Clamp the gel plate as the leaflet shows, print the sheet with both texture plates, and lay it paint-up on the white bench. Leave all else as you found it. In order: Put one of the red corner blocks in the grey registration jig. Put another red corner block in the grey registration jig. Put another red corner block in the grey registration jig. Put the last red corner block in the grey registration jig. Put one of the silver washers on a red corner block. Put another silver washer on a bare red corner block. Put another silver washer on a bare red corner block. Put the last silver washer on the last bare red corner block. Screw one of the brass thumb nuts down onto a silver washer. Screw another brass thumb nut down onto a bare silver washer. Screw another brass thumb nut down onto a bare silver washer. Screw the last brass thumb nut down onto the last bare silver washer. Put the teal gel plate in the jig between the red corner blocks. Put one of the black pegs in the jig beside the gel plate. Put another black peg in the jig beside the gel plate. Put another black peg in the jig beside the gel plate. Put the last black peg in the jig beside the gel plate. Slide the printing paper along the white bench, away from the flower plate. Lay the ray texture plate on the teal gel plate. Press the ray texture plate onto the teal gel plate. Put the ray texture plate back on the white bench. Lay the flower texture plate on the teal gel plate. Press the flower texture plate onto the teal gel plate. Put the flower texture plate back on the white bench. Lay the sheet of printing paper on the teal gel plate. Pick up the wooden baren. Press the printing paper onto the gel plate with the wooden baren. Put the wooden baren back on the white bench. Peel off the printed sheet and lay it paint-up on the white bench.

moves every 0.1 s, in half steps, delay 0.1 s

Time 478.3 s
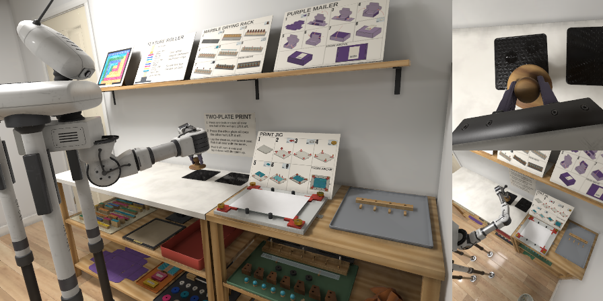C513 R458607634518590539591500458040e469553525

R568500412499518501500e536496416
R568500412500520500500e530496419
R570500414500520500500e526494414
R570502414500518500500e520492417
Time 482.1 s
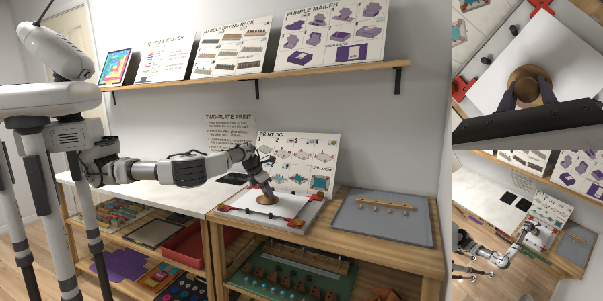C513 R538618531540590516537500407040e470558444

R519514485
R537514473
R549514464
R550514466
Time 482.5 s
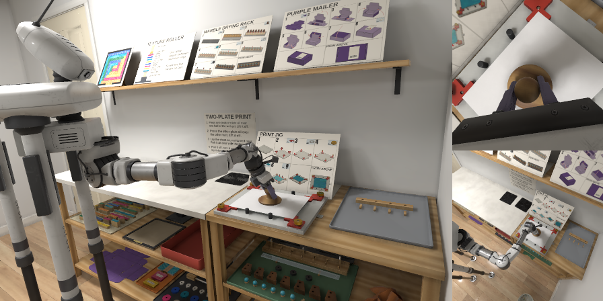C513 R544618527540590516537500407040e469559443

R547514466e501506501
R547514466
R550514466
R549514467
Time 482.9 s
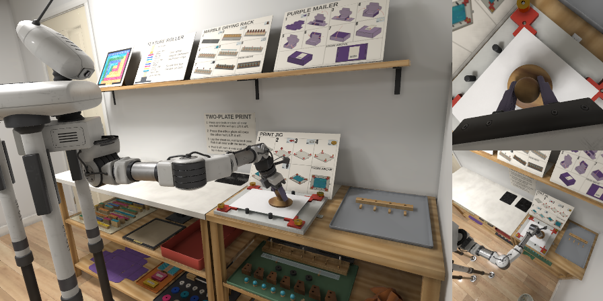C513 R554618520540590516537500407040e470560444

R547514469
R549514473
R547514497
R543514522
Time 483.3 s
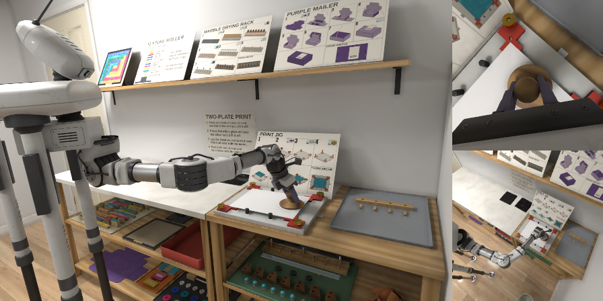C513 R563618516540590516537500407040e472562448

R536514540e526504559
R530514546e521500557
R509514547
R488514548
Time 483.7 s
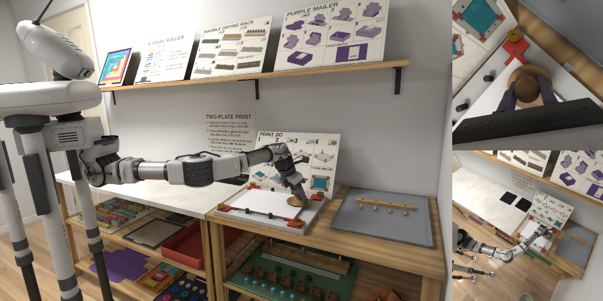C513 R570617523540590516537500407040e476562458

R468514545
R457514539
R451514533
R451514533
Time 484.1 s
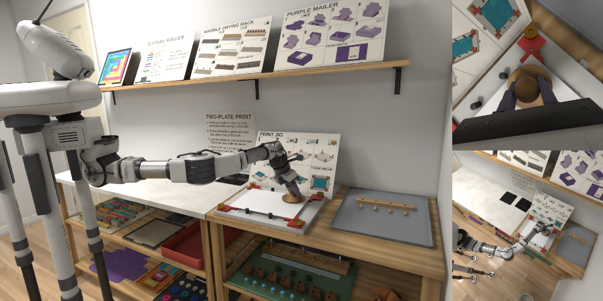C513 R563618532540590516537500407040e475561457

R453512534e497492494
R451512536
R450512534
R451512533
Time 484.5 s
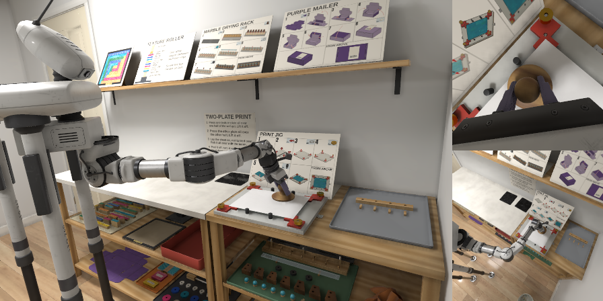C513 R553618538540590516537500407040e475559457

R451512533
R451512533
R451512533e501496504
R451512533e503494509
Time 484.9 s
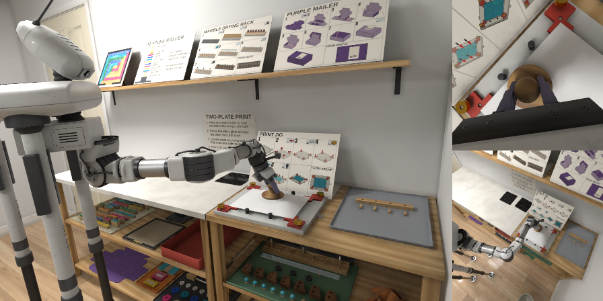C513 R542618546540590516537500407040e475558457

R450512534e503498509
R450512534e504500513
R450510534e504500513
R453510531e504502513
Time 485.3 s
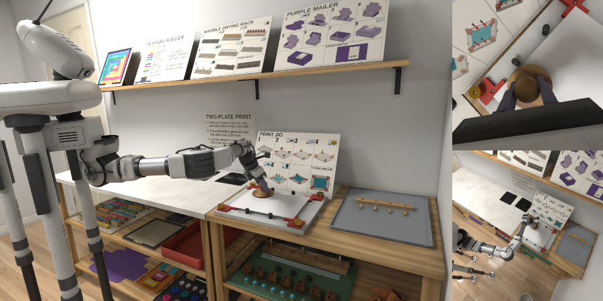C513 R533618551540590516537500407040e476557459

R470510521e503502509
Re501502504
hold
hold
